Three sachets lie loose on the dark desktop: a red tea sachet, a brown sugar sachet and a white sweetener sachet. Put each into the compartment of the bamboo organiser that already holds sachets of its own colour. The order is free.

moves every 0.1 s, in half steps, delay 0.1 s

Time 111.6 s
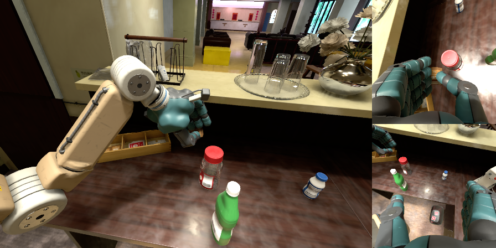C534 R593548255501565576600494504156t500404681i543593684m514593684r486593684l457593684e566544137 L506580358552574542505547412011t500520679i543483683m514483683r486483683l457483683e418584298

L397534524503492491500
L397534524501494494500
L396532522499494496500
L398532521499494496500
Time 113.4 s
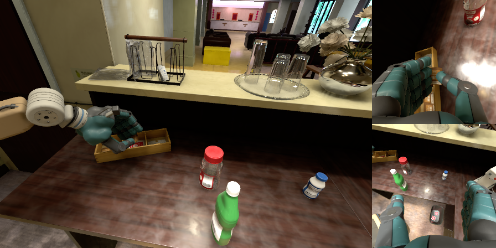C534 R593548255501566575600494504156t500404681i543593684m514593684r486593684l457593684e566544137 L449600372550571549520545413011t500520679i543483683m514483683r486483683l457483683e345563299

hold
hold
L495496497
L481502497500502498500
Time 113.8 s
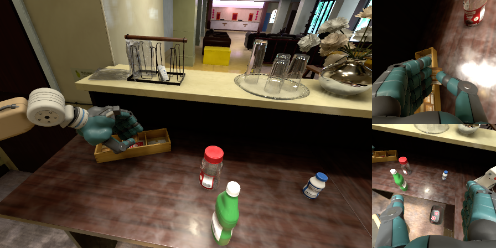C534 R593548255501566575600494504156t500404681i543593684m514593684r486593684l457593684e566544137 L450600372550571549520545413011t500520679i543483683m514483683r486483683l457483683e345564299

L465510500499504496500
L440520504499504494500
L422526507499504492500
L416530520498504490500
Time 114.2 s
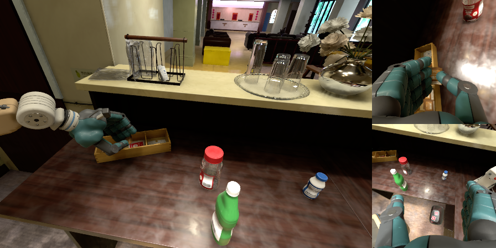C534 R593548255501566576600494504156t500404681i543593684m514593684r486593684l457593684e566544137 L441604372554570547519544412011t500520679i543483683m514483683r486483683l457483683e337556297

L421530538498502490500
L439528549497500492500
L456528552495498497500
L470532548492498503500
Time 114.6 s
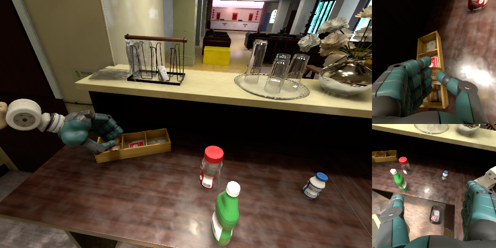C534 R593548255501566575600494504156t500404681i543593684m514593684r486593684l457593684e566545137 L426611381559568545520541411011t500520679i543483683m514483683r486483683l457483683e330545295

L475536541489498508500
L481530530488498510500
L485524521488498510500
L488516512491498510500
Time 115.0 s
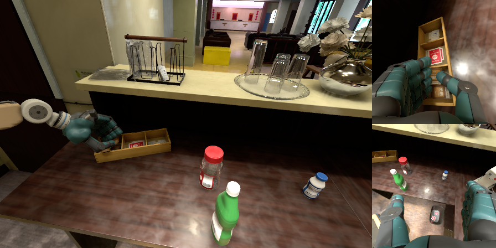C534 R593548255501566575600494504156t500404681i543593684m514593684r486593684l457593684e566545137 L421618390555574539520534408011t500520679i543483683m514483683r486483683l457483683e336552297

L493510505493498507500
L496502501
hold
Lt500501500i500499500m500499500r500499500l500499500
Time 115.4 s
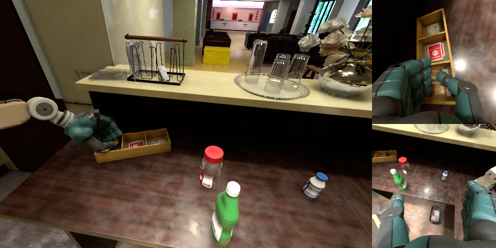C534 R593548255501566575600494504156t500404681i543593684m514593684r486593684l457593684e566544137 L419621391551578536519531407011t500520679i543483683m514483683r486483683l457483683e339555300

Lt500505500i500495500m500495500r500495500l500495500
Lt500507501i500493500m500493500r500493500l500493500
Lt500507501
hold
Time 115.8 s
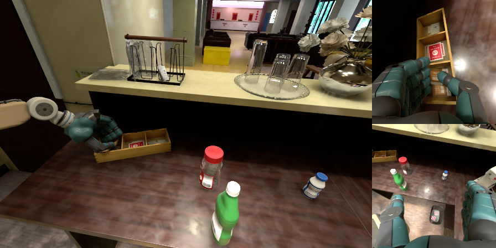C534 R593548255501566575600494504156t500404681i543593684m514593684r486593684l457593684e566544137 L419621391551578536519531407020t500524680i543478683m514478683r486478683l457478683e339555300

hold
hold
hold
L498486490503500495500
L498476478507500491500
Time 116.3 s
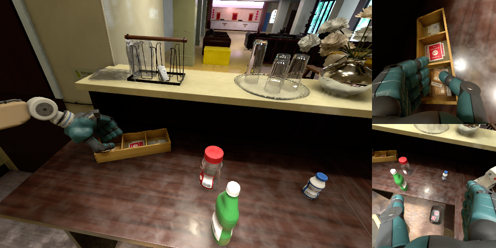C534 R593548255501566575600494504156t500404681i543593684m514593684r486593684l457593684e566544137 L419621391551578536519531407025t500527680i543476683m514476683r486476683l457476683e339555300

L500468464508500486500
L501466449507500485500
L499468435504500487500
L493472424500500490500
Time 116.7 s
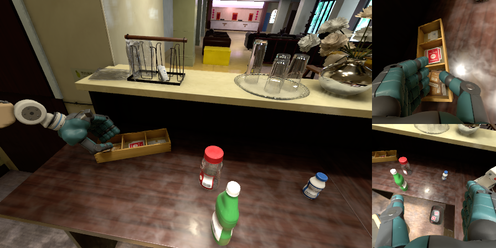C534 R593547255501566575600494504156t500404681i543593684m514593684r486593684l457593684e566544137 L420616385558571540522534409025t500527680i543476683m514476683r486476683l457476683e331547295

L478470421506500489500
L464468421511498484500
L456464422517498479500
L455464429520498476500t500503500i500497500m500497500r500497500l500497500
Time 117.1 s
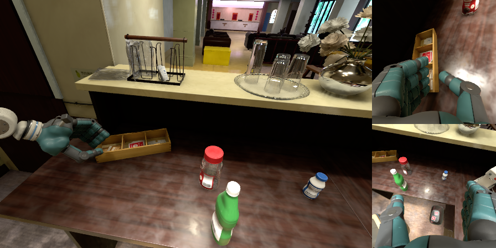C534 R593548255501566576600494504156t500404681i543593684m514593684r486593684l457593684e566545137 L416610369564563544526536410025t500527680i543476683m514476683r486476683l457476683e322524291

L479474447510500488500t500508500i500492500m500492500r500492500l500492500
L503484469494506503500t500514500i500486500m500486500r500486500l500486500e545420547
L513488492490508510500t500518500i500483500m500483500r500483500l500483500e571412569
L512492500491506510500t500520500i500482500m500482500r500482500l500482500e581420569
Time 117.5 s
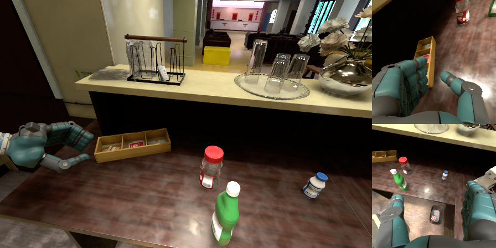C534 R593547255501566576600494504156t500404681i543593684m514593684r486593684l457593684e566545138 L411605358569555547529539413038t500533680i543469683m514469683r486469683l457469683e325503295

L510494500495504507500t500521500i500482500m500482500r500482500l500482500e558452543
L504494497497502505500t500517500i500485500m500485500r500485500l500485500e523482516
L497492496e505496503
Le502498502
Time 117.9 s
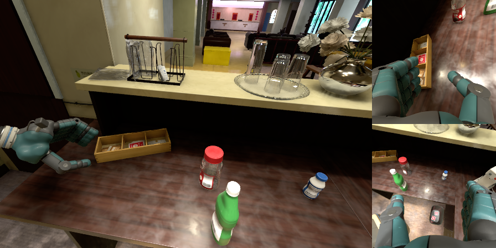C534 R593548255501566575600494504156t500404681i543593684m514593684r486593684l457593684e567545138 L413605358567561542524536410079t500553681i543448683m514448683r486448683l457448683e336492305

hold
hold
hold
hold
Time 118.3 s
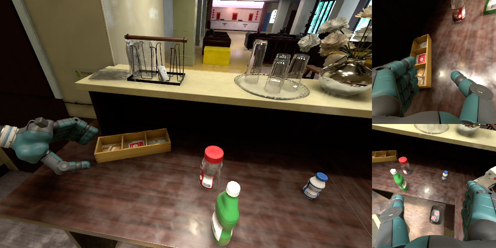C534 R593548255501566575600494504156t500404681i543593684m514593684r486593684l457593684e566545137 L413605358567561542524536410089t500558680i543444683m514444683r486444683l457444683e336492305

hold
hold
hold
hold
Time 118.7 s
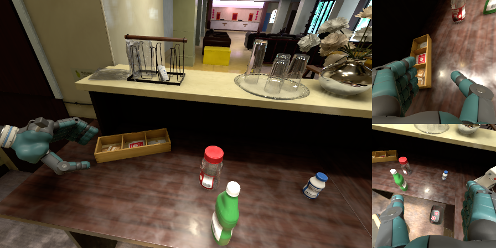C534 R593547255501566575600494504156t500404681i543593684m514593684r486593684l457593684e566544137 L413605358567561542524536410089t500559680i543444683m514444683r486444683l457444683e336492305

hold
hold
hold
hold
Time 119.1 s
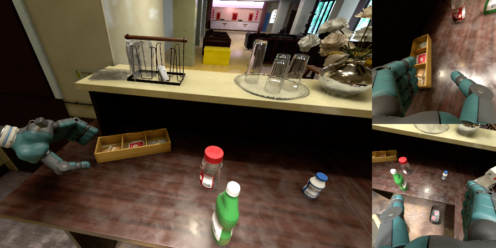C534 R593548255501566575600494504156t500404681i543593684m514593684r486593684l457593684e566545137 L413605358567561542524536410089t500559680i543444683m514444683r486444683l457444683e336492305

done
